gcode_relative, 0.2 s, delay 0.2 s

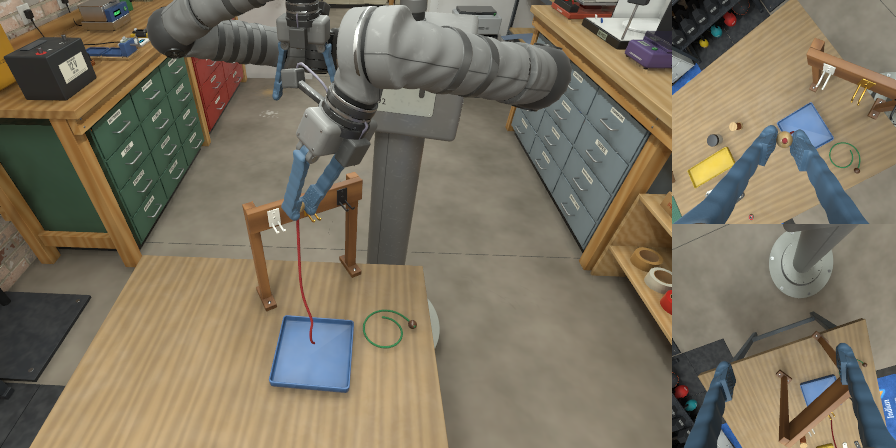R 290 -178 399, 0 0 -100, -5 100 0, 124. L 652 -57 395, 8 -40 -91, -85 46 -27, 18. Camera 1084 131 768, -72 -22 -66, -29 96 -1

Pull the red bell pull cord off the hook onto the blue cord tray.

T2 G91 G1 X4.8 Y4.5 Z-0.1 A-0.3 B-1.0 C0.9 S0.0
